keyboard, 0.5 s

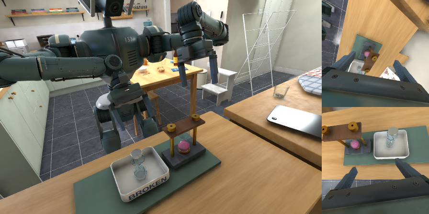R -101 301 452, 37 82 -44, -77 0 -64, 110. L 112 193 499, 11 94 -32, 67 -31 -67, 110. Base. Camera 437, -3 49 87, 100 7 0

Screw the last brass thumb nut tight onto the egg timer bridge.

L> a1 w1
